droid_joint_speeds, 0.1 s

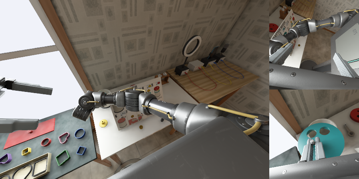R joints 59 -12 -77 64 -60 -93 -32, 626 56 177, 80 -27 -54, -32 -95 0, 8. L joints 85 49 -32 138 -65 37 -55, 330 121 550, -11 -82 -56, -98 -2 21, 110. Torso joints 826. Base. Camera 123 -32 741, 62 -27 -74, -41 -91 0

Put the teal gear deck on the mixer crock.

[0.17, 0.06, -0.25, -0.14, 0.15, 0.33, 0.02, 1.00, 0.00, 0.00, -0.01, -0.01, 0.00, 0.00, -0.01, 0.00, 0.001, 0.000, 0.000, 0.00]
